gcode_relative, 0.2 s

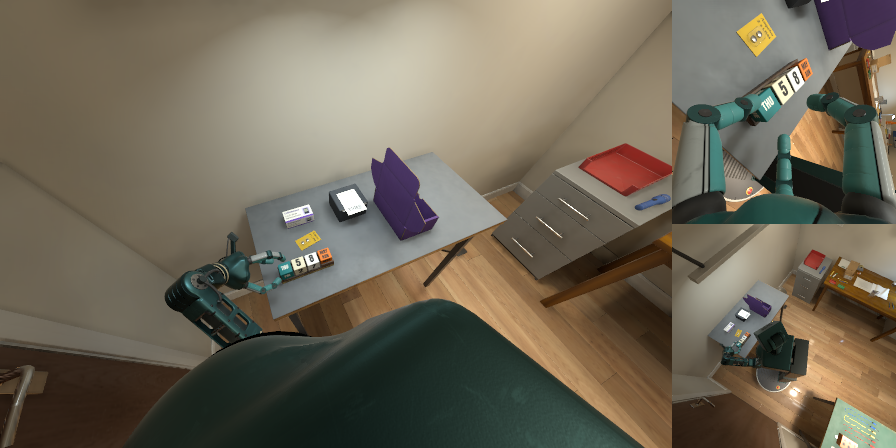R 418 -122 900, -23 -77 -59, -92 -2 40, 62, tips 0 -39 152, 34 20 152, -34 20 152. Base. Head -44 54. Camera 83 -51 1518, 42 -41 -81, -69 -72 0

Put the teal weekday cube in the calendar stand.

G91 G1 X-1.7 Y37.6 Z14.2 A0.0 B0.0 C5.9 S61.9
